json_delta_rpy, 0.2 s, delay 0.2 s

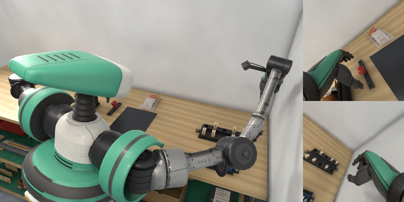R 671 -355 294, 3 -1 -100, 96 28 2, 20, tips 15 23 124, 16 72 125, 6 44 74, -10 40 66, -22 39 60. L 541 380 97, 4 1 -100, -96 -27 -4, 92, tips 15 7 124, 21 -100 125, 4 -101 125, -12 -101 122, -28 -100 104. Base. Camera -299 -538 807, 68 52 -52, 62 -79 2

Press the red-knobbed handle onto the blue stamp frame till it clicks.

{"left": {"position": {"x": 1.4, "y": 0.6, "z": -17.3}, "grip": 0.59, "thumb": {"thumb_x": 0.0, "thumb_y": -7.3, "thumb_z": 0.2}, "index": {"index_x": 0.0, "index_y": 6.6, "index_z": 0.1}, "middle": {"middle_x": 0.0, "middle_y": 7.4, "middle_z": 0.0}, "ring": {"ring_x": 0.0, "ring_y": 7.4, "ring_z": 0.0}, "little": {"little_x": 1.0, "little_y": 9.2, "little_z": 3.2}}}
